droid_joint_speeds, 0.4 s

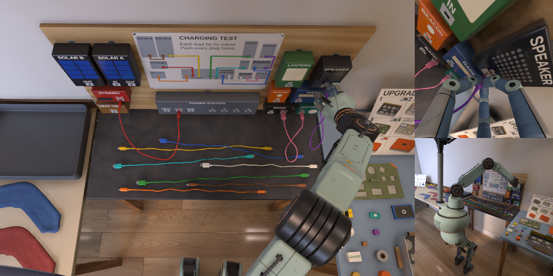R joints 34 38 78 -97 -34 140, 684 -315 1045, 83 6 -56, 33 -85 41, 5, tips 0 -13 147, 5 3 143, -12 7 146. Torso joints 263. Base. Camera 172 38 1877, 35 3 -94, 10 -100 1

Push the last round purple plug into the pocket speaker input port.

[-0.01, 0.01, -0.03, -0.02, 0.01, 0.04, 1.00, 0.000, 0.013, -0.006, -0.014, -0.008, -0.009, 0.011, -0.009, -0.009, 0.000, 0.000, 0.000, 0.000]
